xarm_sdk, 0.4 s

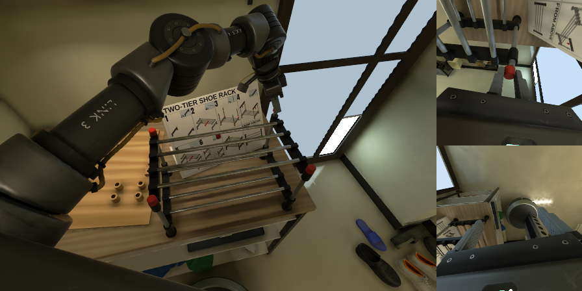R 383 -422 393, 0 0 -100, -84 -54 0, 110. L 693 -62 288, 9 -39 -91, 97 26 -1, 21. Head 13 49. Camera 126 14 707, 64 14 -76, 22 -98 0
right.set_servo_cartesian([382.7, -421.9, 393.4, -179.9, 0.0, -57.4])
right.set_gripper_position(850)
left.set_servo_cartesian([693.1, -62.5, 288.0, -179.4, 23.8, 105.1])
left.set_gripper_position(164)
head.move(12.7, 49.4)

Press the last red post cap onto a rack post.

right.set_servo_cartesian([382.5, -420.1, 394.1, -179.9, 0.0, -57.4])
left.set_servo_cartesian([696.5, -64.0, 287.2, -179.7, 24.0, 105.0])
left.set_gripper_position(4)
